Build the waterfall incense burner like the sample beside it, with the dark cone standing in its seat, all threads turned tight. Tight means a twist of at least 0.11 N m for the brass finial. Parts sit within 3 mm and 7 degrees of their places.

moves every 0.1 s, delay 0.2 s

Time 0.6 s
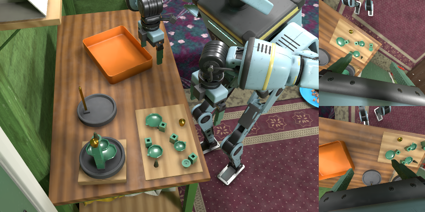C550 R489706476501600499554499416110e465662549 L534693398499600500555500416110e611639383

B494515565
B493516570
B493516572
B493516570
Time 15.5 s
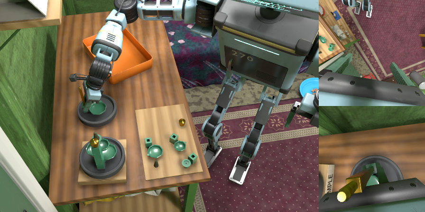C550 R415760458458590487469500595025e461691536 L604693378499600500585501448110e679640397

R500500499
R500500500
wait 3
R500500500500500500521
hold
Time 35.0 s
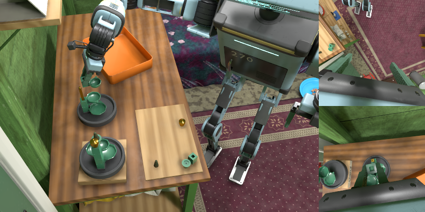C550 R421721459457589486470500595025e463677541 L604693378499600500585501448110e679640397

R488502497
R494504498
R498507499
R500509500
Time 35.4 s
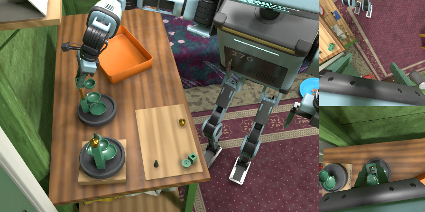C550 R415722458457589487470500595025e462676539 L604693378499600500585500448110e679640397

R500509500
R500509500
R500508500
R501506500
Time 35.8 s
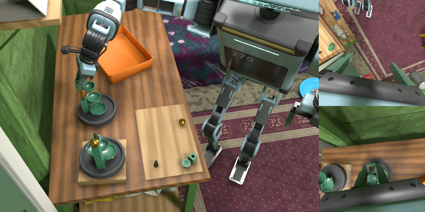C550 R415726458457589487470500595025e462677539 L604693378499600500585501448110e679640397

hold
hold
R500499499499500500500
R500500499
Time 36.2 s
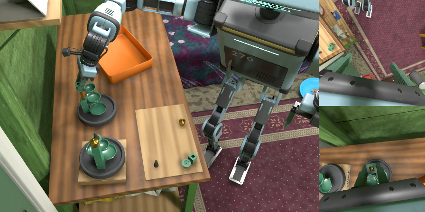C550 R415728458457589487470499595025e462678539 L604693378499600500585500448110e679640397

R500507499
R501517499
R501525499500500499500
R501527499501500498500
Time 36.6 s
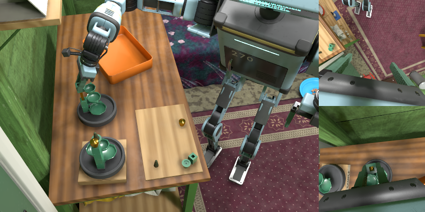C550 R415731458456589486470500595025e462679539 L604693378499600500585501448110e679640397

R501523499501500496500
R500517499501500496500
R500514499
R500511499
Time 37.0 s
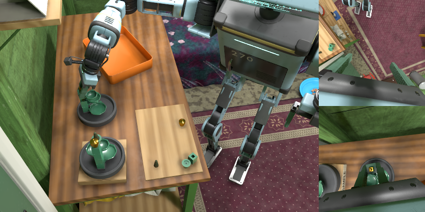C550 R415740458459590488471500596025e462681537 L604693378499600500585501448110e679640397

R500507499500499499500
R500505499499499501500
R500504498498500503500
R500504498498500504500
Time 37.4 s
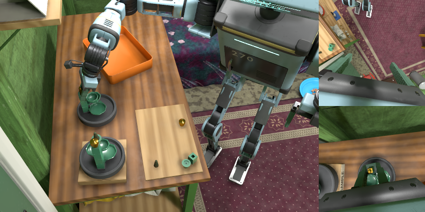C550 R415742458459590488470500595025e462682537 L604693378499600500585501448110e679640397

hold
hold
R499501499500500500500
hold
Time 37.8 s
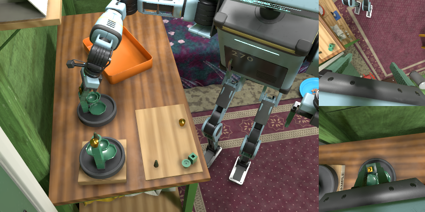C550 R415742458455588487471499596025e462682538 L604693378499600500585501448110e679640397

hold
hold
R500500500500500500500
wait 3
R500500500500500500521
hold
hold
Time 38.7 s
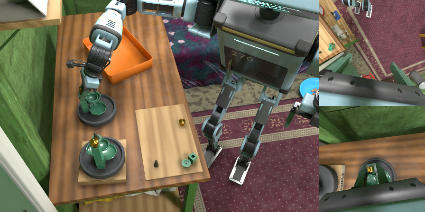C550 R415742458455588487471499596025e462682538 L604693378499600500585501448110e679640397

hold
hold
R504496501499499500500
R511488502499499501500
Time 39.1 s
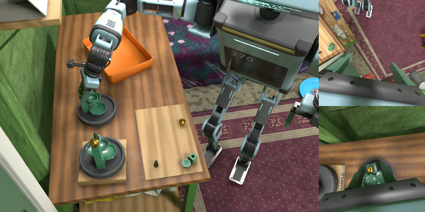C550 R415742458455588487471500596046e462682538 L604693378499600500585501448110e679640397

R519480502500498501500
R526474500500495500500
R534476487500486500500
R541483469500474500500
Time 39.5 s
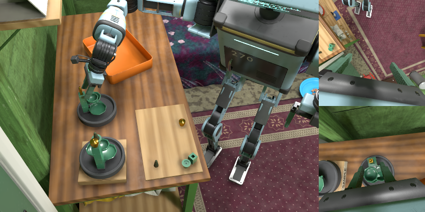C550 R424733458456588483464500593046e463681543 L604693378499600500585501448110e679640397

R546490458501466499500e499492485
R549495458501462499500e498492484
R548500463500460500500e499495487
R546506469500458500500
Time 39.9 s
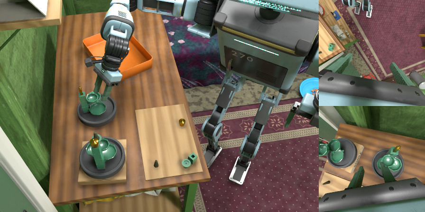C550 R442729442468588467428500569046e462678538 L604693378499600500585501448110e679640397

R544509474500458499500
R543510477500458499500
R542512479500458499500
R542512479500458499500
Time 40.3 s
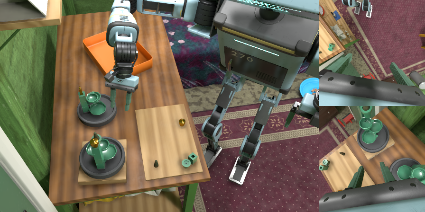C550 R461732430494589454401500513046e461679532 L604693378499600500585500448110e679640397

R542512480500458500500e500501470
R541511481499458500500
R541511482499458500500
R541513483500458500500
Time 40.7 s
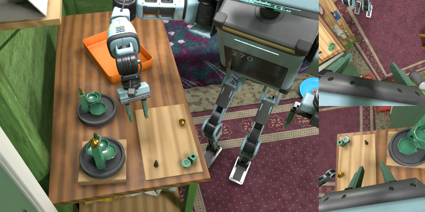C550 R480737421522589459412500452046e461680520 L604693378499600499585500448110e679639397

R540511483500458500500
R539512483500458500500
R539512483500458500500e517508449
R538511484499458500500e522506447
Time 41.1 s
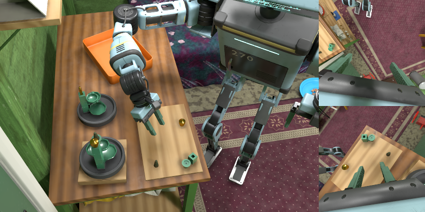C550 R500743412543589484465501406046e465685500 L604693378499600500585500448110e679639397

R537511484499458501500
R536510483499458501500
R535513484500459501500
R533511484500461500500
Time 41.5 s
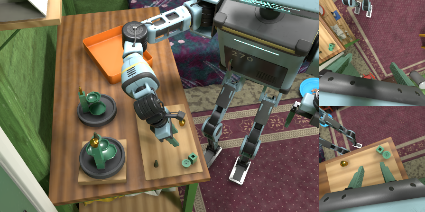C550 R514748406545589509520500402046e477689476 L604693378499600500585500448110e679640397

R527509486500468500500
R518506490499477500500
R509503495499487500500
R503502499
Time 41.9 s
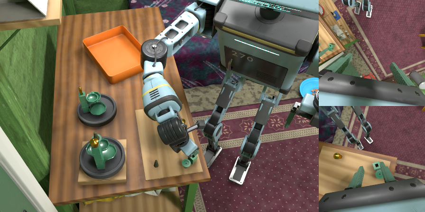C550 R526752400536589529563500422046e493692460 L604693378499600500585501448110e679640397

R500501500
hold
hold
hold
hold
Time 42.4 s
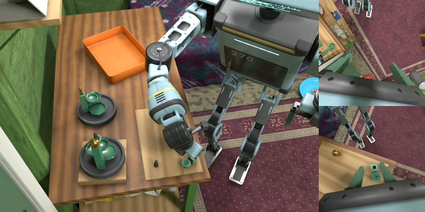C550 R527752400534589530566500425046e495692459 L604693378499600500585501448110e679640397

R500510499
R501520498
R501526499
R500525499
R500521500
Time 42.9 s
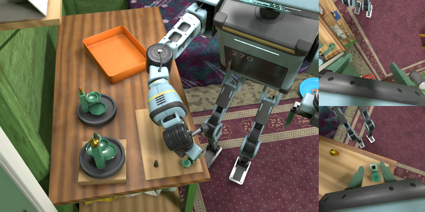C550 R527759399534589530566500425046e496696458 L604693378499600500585501448110e679640397

R500515500
R500508500
hold
hold
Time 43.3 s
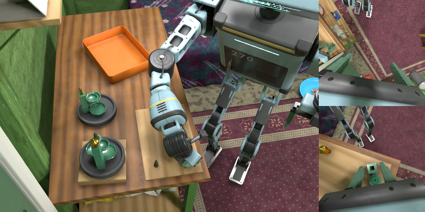C550 R527766399534589530566500425046e498700457 L604693378499600500585501448110e679640397

R500500500500501500460
R500500500500501500460
R500500500500500500460
R500500500500500500469
hold
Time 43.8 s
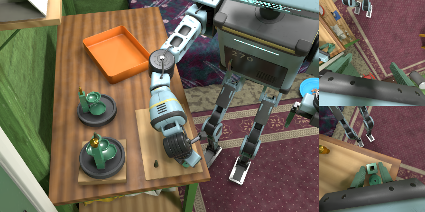C550 R527766399535589530566500425026e497700458 L604693378499600500585501448110e679640397

hold
R500498500
R500487500
R500473500e494482501
R496458502500504500500
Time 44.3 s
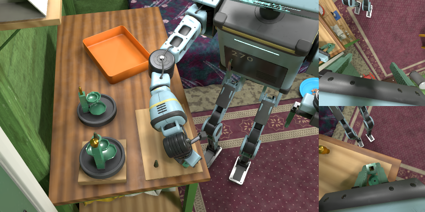C550 R527764399535589530565500424025e497699458 L604693378499600500585501448110e679640397

R490450506500511500500
R479458512500523500500
R470473518501535500500
R464482520501540499500
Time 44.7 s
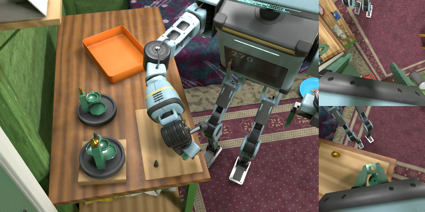C550 R522746402539589522551500414025e487688465 L604693378499600500585501448110e679640397

R463486520500540499500e461488554
R463487519500541500500
R463487519500541500500
R462488519501540500500
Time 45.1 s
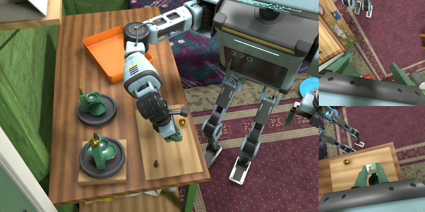C550 R506738410545589496492500400025e469683489 L604693378499600500585501448110e679640397

R460488519501540500500
R459487519500541500500
R459487520500541500500e492490550
R459487521500540500500e496489544
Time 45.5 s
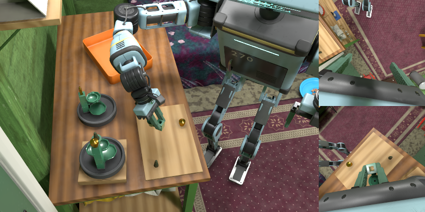C550 R489733419535589471436500423025e462680512 L604693378499600500585501448110e679640397

R459487521501540500500
R458486521501541500500
R457489522501541500500
R457487522500541500500
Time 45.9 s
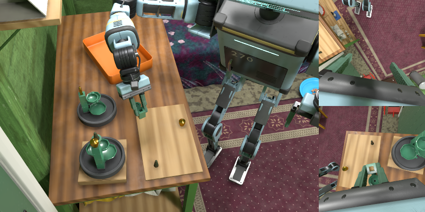C550 R471727429512589456403500474025e461677530 L604693378499600500585501448110e679640397

R457488523500541500500
R456489525500541500500
R455491526501541500500e503496513
R454494528501541501500
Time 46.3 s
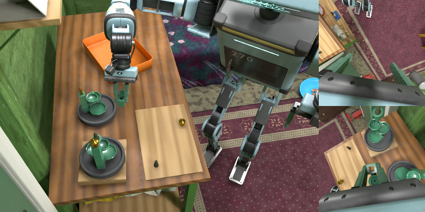C550 R454723438488589456404500527025e462678540 L604693378499600500585501448110e679640397

R453497529500541501500
R453500529500539500500
R456501528500537500500
R468501522500528500500
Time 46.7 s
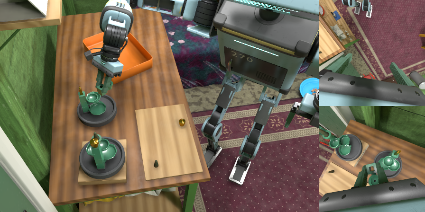C550 R434720450465589471437500578025e463677543 L604693378499600500585501448110e679640397

R480501514501518500500
R491501507501509500500
hold
R500500500
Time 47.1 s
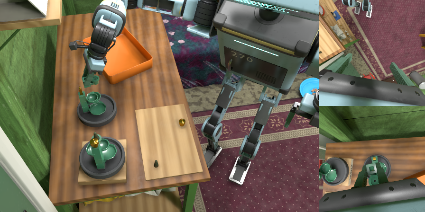C550 R421721459457589487470500595025e463678542 L604693378499600500585501448110e679640397

hold
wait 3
R493501498
R486501496
R484502496
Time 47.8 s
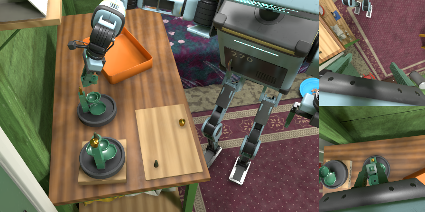C550 R421721459457589487470500595025e463678541 L604693378499600500585501448110e679640397

R487502497
R493504498
R498507499e500497498
R500509500e500500501
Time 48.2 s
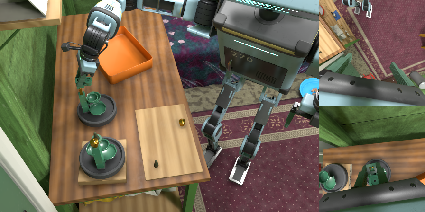C550 R415722458457589487470500595025e462677538 L604693378499600500585500448110e679640397

R500509500e500502501
R500510501
R500507500
R501506500
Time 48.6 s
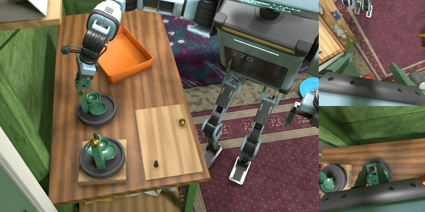C550 R414726458457589487470500595025e462678539 L604693378499600500585500448110e679640397

hold
hold
hold
R500505499500500498500
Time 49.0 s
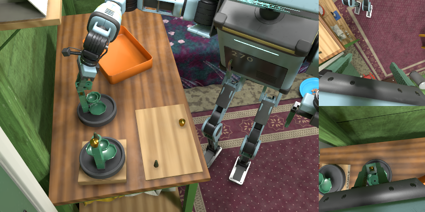C550 R415728458457589487470499595025e462678539 L604693378499600500585500448110e679640397

R501511499500500497500
R501514499501500497500
R500512499501500497500
R500510499
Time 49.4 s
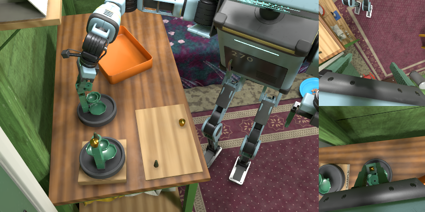C550 R415732458459591488470499596025e462679538 L604693378499600500585500448110e679640397

R500511499
R500510499500499499500
R500507499499499501500
R500506498498500503500
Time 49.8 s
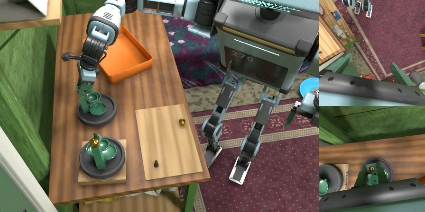C550 R415733458459590488471500596025e462679538 L604693378499600500585501448110e679640397

R500505498498500503500
R500505498499499502500
hold
hold
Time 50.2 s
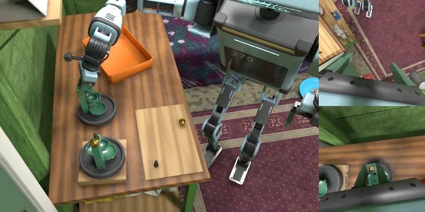C550 R415733458455588487471500596025e462680539 L604693378499600500585501448110e679640397

R499501499500500500500
hold
hold
hold
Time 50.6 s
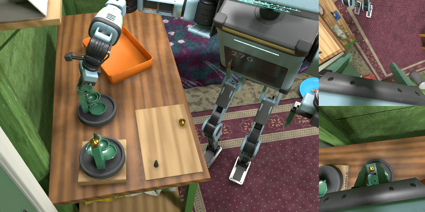C550 R415733458455588487471500596025e462680539 L604693378499600500585501448110e679640397

R500500500500500500500
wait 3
R500500500500500500521
hold
hold
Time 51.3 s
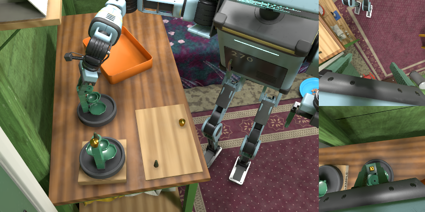C550 R415733458455588487471500596041e462680539 L604693378499600500585501448110e679640397

hold
hold
R504496501
R510490502500499500500
R518482504
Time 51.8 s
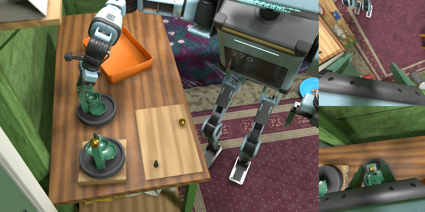C550 R415733458455588487471500596046e462680539 L604693378499600500585501448110e679640397

R525476505500498500500
R537480501500494498500
R550489494501489496500
R557499490503483495500
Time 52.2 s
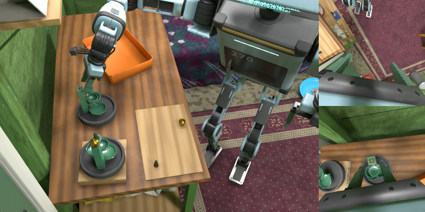C550 R427724459457589484466500594046e463679544 L604693378499600500585501448110e679640397

R560506489504479494500e500497497
R561513491505476494500e500496497
R560518493506472493500
R559523495507470492500
